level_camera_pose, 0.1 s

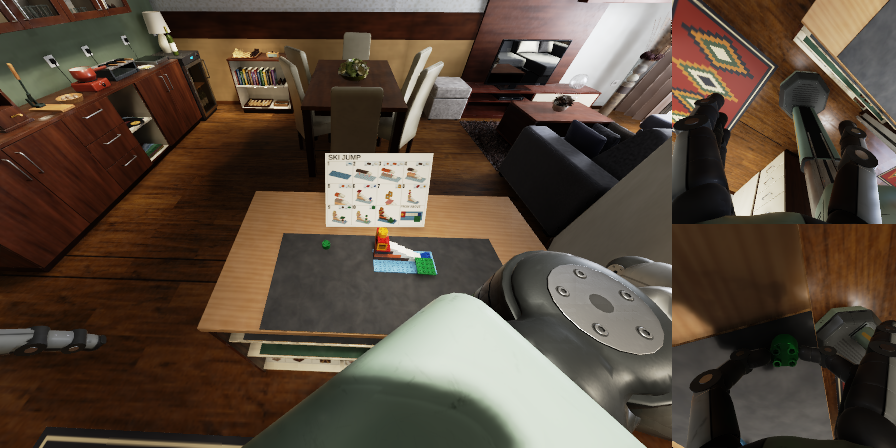R 574 704 227, -1 100 2, -23 2 -97, 28, tips 0 -23 130, 23 100 131, 0 22 132, -23 100 131. L -373 306 38, 1 100 0, 84 -1 54, 126, tips 0 76 145, 23 -74 147, 0 -74 147, -23 -74 147. Base. Head -33 48. Camera 724, 0 74 67, 100 0 0
R643676307499600502477502403028t500500500i500500500m500500500r500500500 L407577259501600500584499554126t500500500i500500500m500500500r500500500 B500500500 E500500

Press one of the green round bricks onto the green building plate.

R643676307498600502477502403011t500509493i500498502m500480487r500498502
